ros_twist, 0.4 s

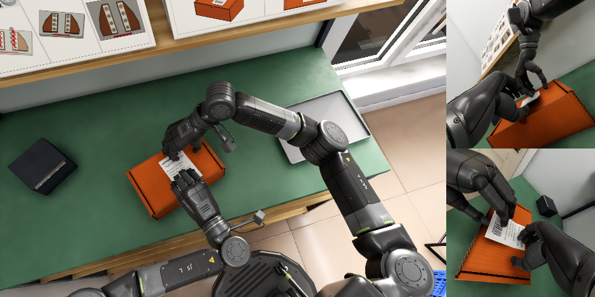R 590 -41 939, 3 1 -100, 27 96 1, 41, tips 16 19 125, 21 75 125, 4 75 125, -13 75 122, -27 77 109. L 512 -5 957, 77 -5 -64, -64 4 -77, 26, tips 15 -25 124, 21 -66 125, 4 -66 125, -12 -67 122, -27 -69 109. Base. Camera 308 65 1652, 29 -26 -92, -61 -79 3

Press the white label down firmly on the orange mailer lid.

right_twist: {linear: {x: 0.000, y: 0.000, z: 0.000}, angular: {x: 0.00, y: 0.00, z: 0.00}}
right_gripper: {position: 0.042}
right_thumb: {thumb_x: -0.002, thumb_y: -0.003, thumb_z: -0.001}
right_index: {index_x: 0.000, index_y: 0.000, index_z: 0.000}
right_middle: {middle_x: 0.000, middle_y: 0.000, middle_z: 0.000}
right_ring: {ring_x: 0.000, ring_y: 0.000, ring_z: 0.000}
right_little: {little_x: 0.000, little_y: 0.000, little_z: 0.000}
left_twist: {linear: {x: -0.018, y: 0.001, z: 0.006}, angular: {x: 0.00, y: 0.00, z: 0.00}}
left_gripper: {position: 0.027}
left_thumb: {thumb_x: -0.001, thumb_y: -0.004, thumb_z: 0.000}
left_index: {index_x: 0.000, index_y: -0.004, index_z: 0.000}
left_middle: {middle_x: 0.000, middle_y: 0.000, middle_z: 0.000}
left_ring: {ring_x: 0.000, ring_y: -0.003, ring_z: 0.000}
left_little: {little_x: 0.000, little_y: 0.000, little_z: 0.000}
cmd_vel: {linear: {x: 0.000, y: 0.000}, angular: {z: 0.000}}
